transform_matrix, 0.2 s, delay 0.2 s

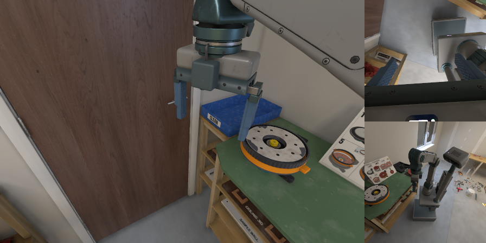R 245 300 435, 0 0 -100, 0 -100 0, 110. Base. Head 33 34. Camera -2 199 612, 69 45 -56, 54 -84 0
matrix: 1.000 0.000 0.000 0.245 0.000 -1.000 0.000 0.300 0.000 0.000 -1.000 0.435; gripper: 0.110
base: 0.000 0.000 0.000
head: 0.576 0.595

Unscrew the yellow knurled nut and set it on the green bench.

base: 0.030 -0.003 -0.217
